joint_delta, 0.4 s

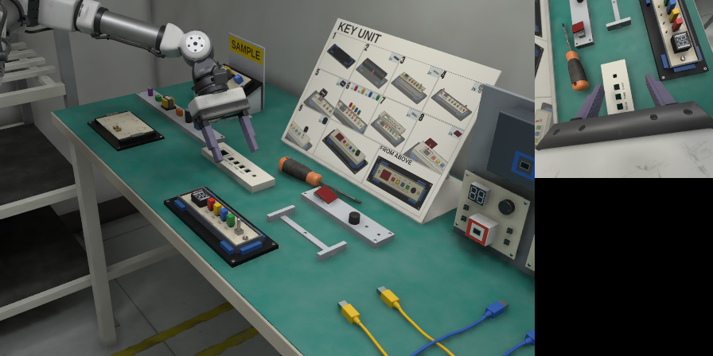R joints -66 91 104 111 59 53 62, 686 -49 63, -1 -64 -77, -100 2 0, 72. Torso joints 641. Base. Camera 101 -936 602, 52 70 -49, 81 -59 2

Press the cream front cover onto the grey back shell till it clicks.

R499482495439485540554500
